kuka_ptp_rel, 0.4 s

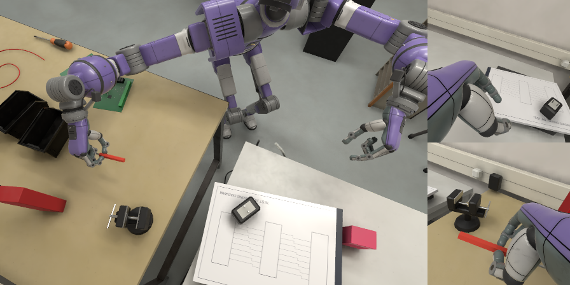R joints -3 67 82 80 85 -81 6, 370 -661 119, 28 28 -92, 83 -55 8, 1, tips 18 34 106, 18 57 108, 6 45 63, -10 42 56. L joints 131 35 -68 89 91 -58 60, 630 -8 219, -12 -69 -71, -99 17 0, 18, tips 15 -24 124, 15 -70 126, 6 -44 74, -10 -40 66. Torso joints 223. Camera 726 -427 824, -37 13 -92, 35 94 -1

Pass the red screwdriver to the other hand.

R: PTP_REL {A1 0.18, A2 -3.69, A3 -4.50, A4 19.47, A5 -1.24, A6 7.07, A7 12.67}
R: GRIP(0.0)
L: GRIP(17.7)
